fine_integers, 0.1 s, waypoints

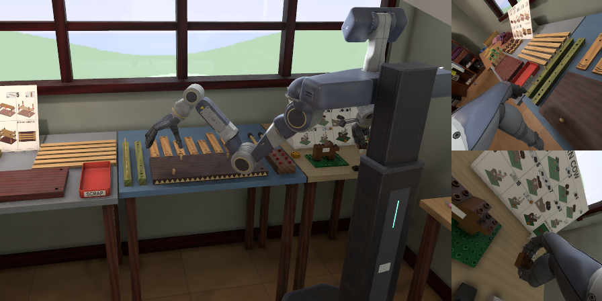R 364 -295 82, -9 -32 -94, 96 -29 0, 26, tips 15 27 124, 23 68 125, 6 68 125, -10 43 56, -22 42 51. L 434 580 167, 0 0 -100, -50 -87 0, 96, tips 15 12 123, 21 -106 124, 4 -106 125, -13 -107 122, -28 -104 102. Base. Camera -1062 970 804, 85 -36 -39, -38 -92 3
36395,-29507,8211,23334,17374,-3981,2590,1513,2701,12394,2328,6791,12503,558,6790,12483,-989,4331,5576,-2175,4166,5104,43364,57972,16664,30315,-8117,11,9600,1504,1199,12308,2110,-10567,12423,401,-10620,12530,-1255,-10691,12154,-2815,-10437,10222,0,0,0

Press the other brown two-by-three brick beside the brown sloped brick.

39737,-21055,10805,22872,17894,-3845,1144,1792,5176,11592,2185,5534,12156,531,5614,12070,-1003,4275,5588,-2104,4063,5225,43345,58030,16656,30302,-8115,22,9600,1501,1197,12309,2112,-10564,12424,401,-10618,12530,-1257,-10691,12154,-2817,-10435,10223,6,-57,4
